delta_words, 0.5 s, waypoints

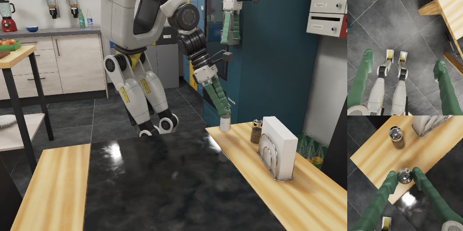R 162 344 847, 43 88 -18, -37 0 -93, 32. L 241 162 1178, 0 100 0, -52 0 -85, 124. Camera 1222, -1 40 92, 100 3 0

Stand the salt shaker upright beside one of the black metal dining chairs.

R left 2 up 6 near 3 tipaway 0 close 32 L right 0
